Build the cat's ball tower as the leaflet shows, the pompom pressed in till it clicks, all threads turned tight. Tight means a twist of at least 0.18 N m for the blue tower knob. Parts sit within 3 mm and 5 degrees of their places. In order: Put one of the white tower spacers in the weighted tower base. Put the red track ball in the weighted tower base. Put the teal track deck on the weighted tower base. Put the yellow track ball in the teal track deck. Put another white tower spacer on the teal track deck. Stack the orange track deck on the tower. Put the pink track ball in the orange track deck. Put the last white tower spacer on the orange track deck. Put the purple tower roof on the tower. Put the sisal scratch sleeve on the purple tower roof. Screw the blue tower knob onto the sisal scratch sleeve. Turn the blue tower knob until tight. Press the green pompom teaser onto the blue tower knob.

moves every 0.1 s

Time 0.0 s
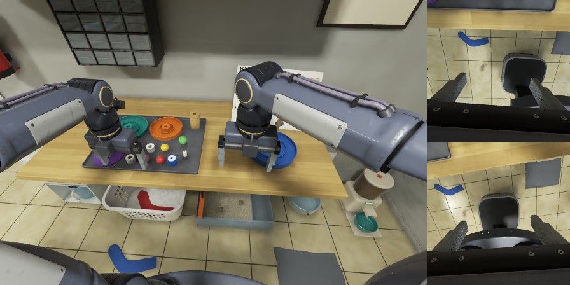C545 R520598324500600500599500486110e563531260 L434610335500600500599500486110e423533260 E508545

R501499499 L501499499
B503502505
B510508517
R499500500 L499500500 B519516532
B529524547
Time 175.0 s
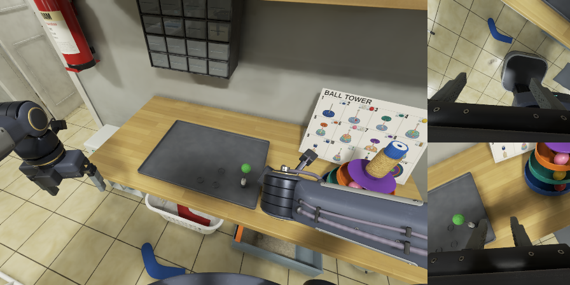C545 R547616325535572560579511440040e581535245 L410610314500600500600500510110e421533238 E500545

R463515530505486490500
R465520531504485492500
R468525531503485494500
R472532528501486496500
R478538525500488497500
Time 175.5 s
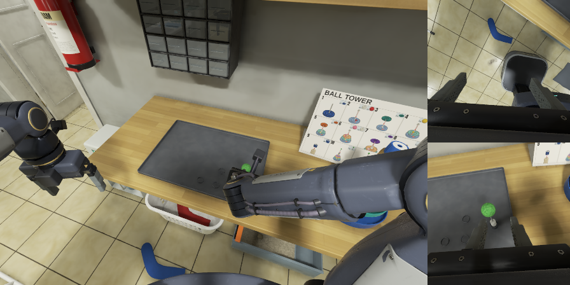C545 R529630341526565571593502464040e555531267 L410610314500600500600500510110e421533238 E500545

R488542520500492498500e456512539
R495544516500495499500
R500535511
R503523506
R503510502501500500500
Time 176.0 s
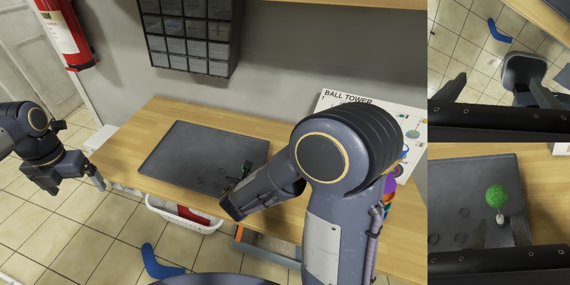C545 R527649348523565573595500470040e537538285 L410610314500600500600500510110e421533238 E500545

R502503500
hold
R501499500
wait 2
R502499499
R502499500
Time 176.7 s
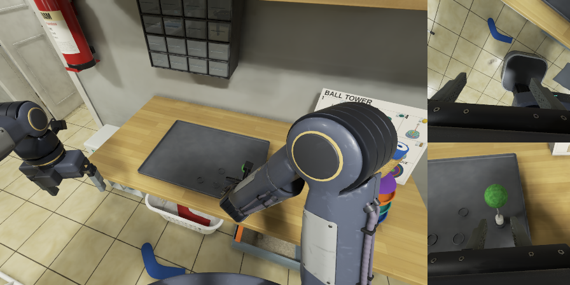C545 R527649348523564573595500470040e537539286 L410610314500600500600500510110e421533238 E500545

hold
hold
hold
R502506503
R504513509
R505519514
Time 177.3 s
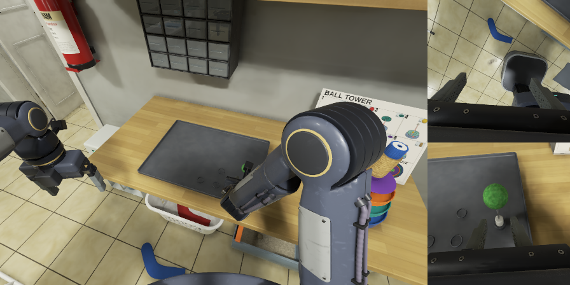C545 R528652350523564573595500470040e536541290 L410610314500600500600500510110e421533238 E500545

R506522515
R505519512
R503513507500500500460
R502507503
hold
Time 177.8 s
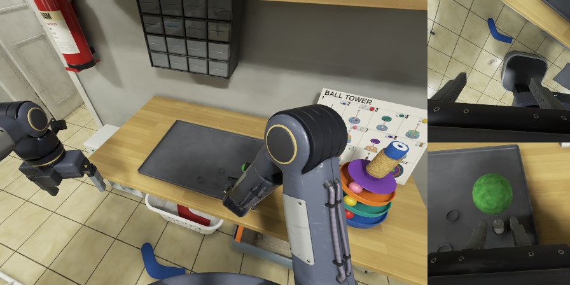C545 R530661356523564573595500470031e533548299 L410610313500600500600500510110e421533238 E500545

hold
hold
hold
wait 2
R501489500e501493490
R502478499
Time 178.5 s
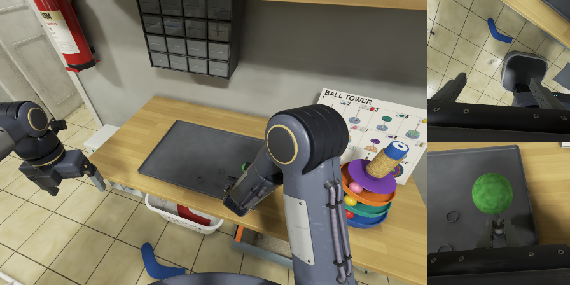C545 R530659356523564573595500470016e534547297 L410610313500600500600500510110e421533238 E500545

R511466497500502500500
R522459496500504500500
R534460495500505500500
R543464494500506500500
R546467493500507500500
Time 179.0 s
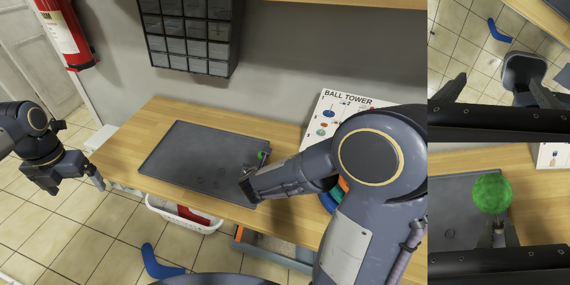C545 R544639354528564571593500463016e551535279 L410610314500600500600500510110e421533238 E500545

R545466493500507500500
R545466492500507500500
R546466492501507500500
R546466493501507499500
R545467493500507499500
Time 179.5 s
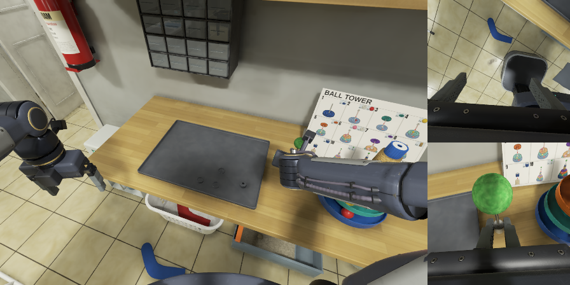C545 R568621351537564567588500452016e571532257 L410610314500600500600500510110e421533238 E500545

R545465493500508500500
R545466492500507500500
R546466492500507499500
R545466493500507499500
R545466493500507500500
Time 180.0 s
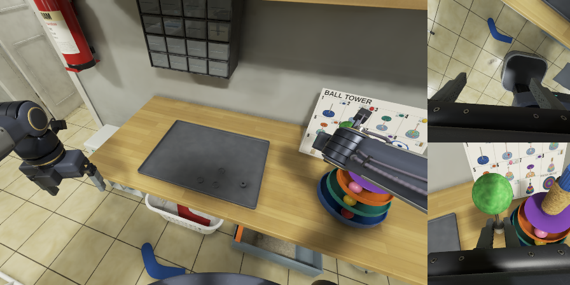C545 R593602347545564562580500440016e582535240 L410610314500600500600500510110e421533238 E500545

R545466492500507500500e512508482
R545466492500507499500e510507486
R545469493500507499500e505504491
R548477492500508499500
R549485491501509500500
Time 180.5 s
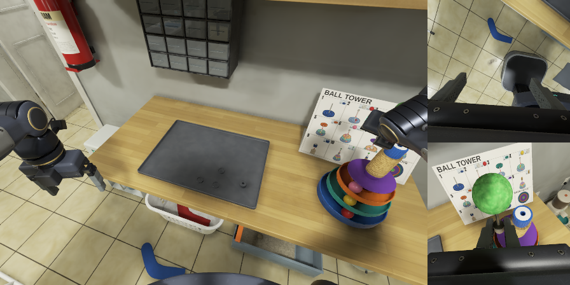C545 R619586343553565555572500430016e586538233 L410610314500600500600500510110e420533238 E500545

R541493493501508500500
R527499495500506499500
R513500497
R504500498
hold
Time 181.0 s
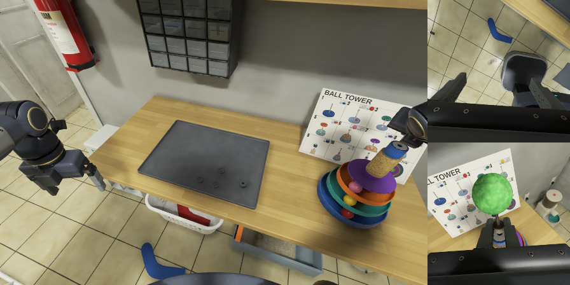C545 R632585340558564550565500424016e584537235 L410610314500600500600500510110e420533238 E500545

hold
hold
hold
R499500499
R498500499
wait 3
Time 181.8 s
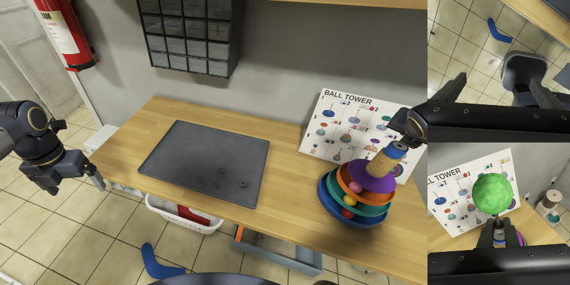C545 R631585340558564550565500424016e584537235 L410610314500600500600500510110e420533238 E500545

R500501499
R500503499
R500504499
R500505500
R500505500
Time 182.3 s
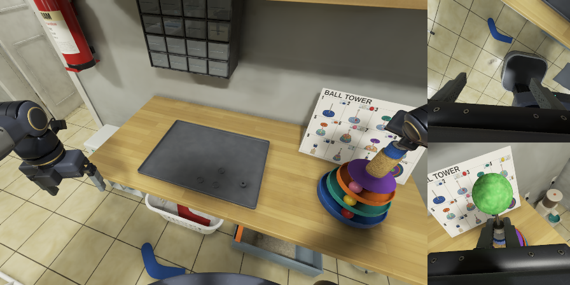C545 R632587341558564550565500424016e584537235 L410610314500600500600500510110e420533238 E500545

R500505499
R499504499
R499504499
R499506499
R499506498
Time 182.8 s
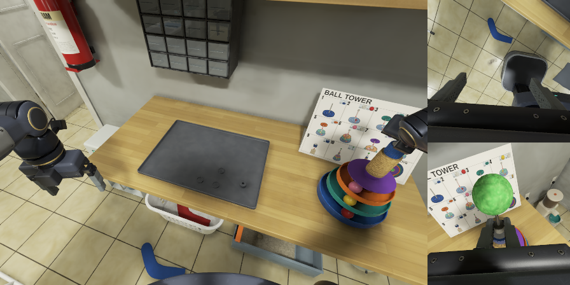C545 R632590341559564550565500424016e583536236 L410610314500600500600500510110e420533238 E500545

R499505498
R499505498500500501500
R499506498
R499508498
R499510498
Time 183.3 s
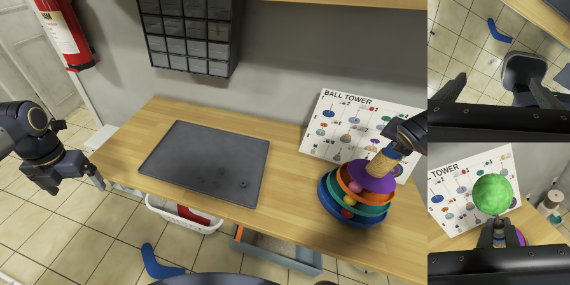C545 R632591341559562551565500424016e583536236 L410610314500600500600500510110e421533238 E500545

R499513498
R499514498
R500500499499500501500
hold
R499498499
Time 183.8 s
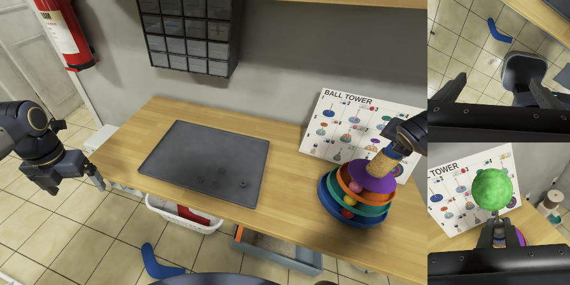C545 R632592341559563551565500424016e583536236 L410610314500600500600500510110e420533238 E500545

R499498499500500501500
hold
hold
R498497498500500501500
R498496498
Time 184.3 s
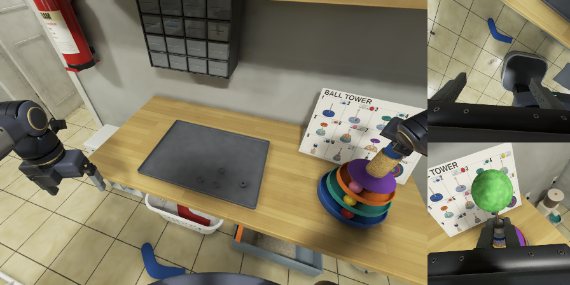C545 R632592341558564550565500424016e583536236 L410609314500600500600500510110e420533238 E500545

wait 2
R499499498
hold
R499499498500500500500
hold
R500499499
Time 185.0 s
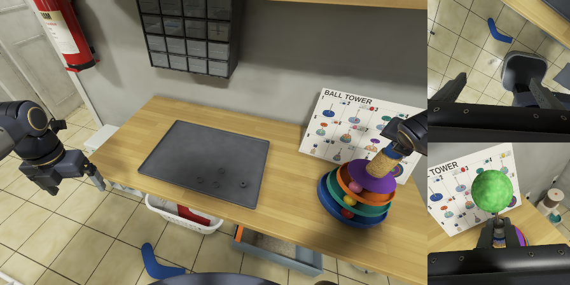C545 R632592341558564550565500424016e583536236 L410610314500600500600500510110e420533238 E500545

hold
hold
hold
R500499499500500500534
hold
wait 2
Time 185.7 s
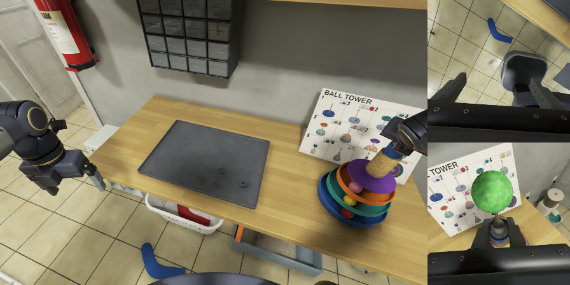C545 R632592341558564550565500424035e583536237 L410610314500600500600500510110e420533238 E500545

hold
hold
R498499498
R493494493
R487489487
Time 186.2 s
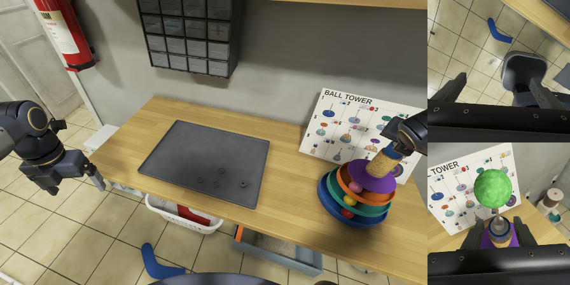C545 R630590339558564550565500424050e584537235 L410610314500600500600500510110e420533238 E500545

R479485481
R473482476
R470481473
R472483475
R478487481
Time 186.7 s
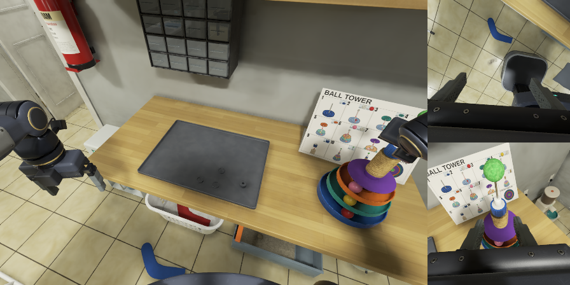C545 R615581327558564551565500424050e590544220 L410610314500600500600500510110e420533238 E500545

R486492488
R493496494
hold
hold
hold
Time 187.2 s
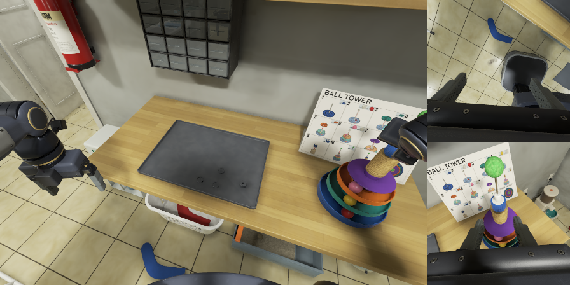C545 R613579324558564550565500424050e591546218 L410610314500600500600500510110e420533238 E500545

hold
hold
hold
hold
hold
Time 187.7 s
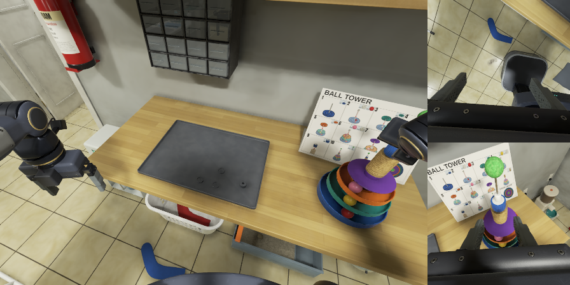C545 R613579324558564550565500424050e591546218 L410610314500600500600500510110e420533238 E500545

done
